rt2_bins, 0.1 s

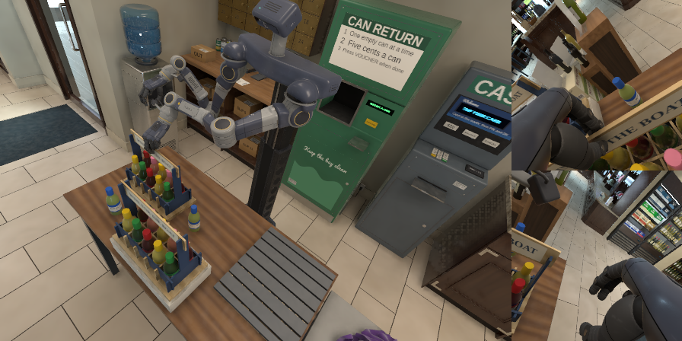R 422 -410 345, 24 0 -97, 97 -4 24, 38, tips 15 20 124, 24 73 125, 7 74 125, -10 40 66, -21 39 60. L 534 -167 263, 9 3 -100, -96 -25 -9, 1, tips 14 -37 124, 21 -52 126, 6 -53 125, -10 -43 56, -22 -42 51. Base. Camera 836 722 1013, -56 -49 -67, -75 64 15

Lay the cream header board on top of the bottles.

0 128 128 128 128 128 128 152 128 128 128 128 128 128 128 128 128 128 128 128 128 128 128 128 128 126 131 129 128 255 128 128 128 128 128 128 128 128 128 128 128 128 128 128 128 128 128 128
